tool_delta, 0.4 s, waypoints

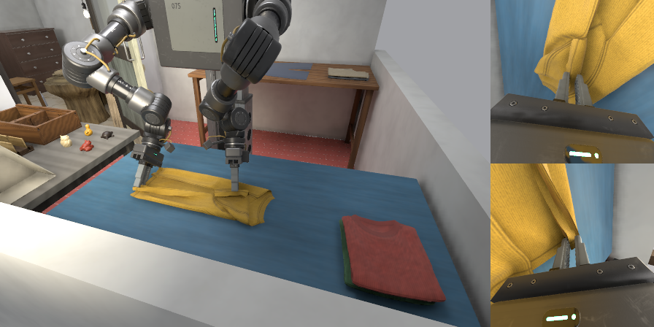R -351 496 652, -22 68 -70, -20 -73 -65, 12. L -38 486 619, 0 86 -52, 3 52 85, 12. Base. Camera 527, -1 54 84, 100 1 0

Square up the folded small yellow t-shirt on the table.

R499495491501500500500 L497507493495502504500 B500500500
